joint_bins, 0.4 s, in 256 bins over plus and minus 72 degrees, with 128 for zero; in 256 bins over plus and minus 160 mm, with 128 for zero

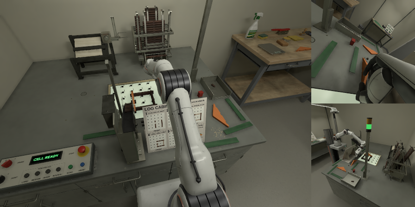R joints -1 56 64 -60 94 92, 718 -111 894, -5 5 -100, -31 -95 -4, 14, tips 24 42 154, 25 92 157, 9 62 105, -14 57 94, -31 55 84. Torso joints 575. Base. Head -12 47. Camera 21 140 1642, 67 -14 -73, -21 -98 0

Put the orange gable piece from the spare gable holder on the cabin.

134 138 114 125 156 159 26 128 128 128 128 128 128 128 128 128 128 128 128 128 128 128 128 128 128 128 128 128
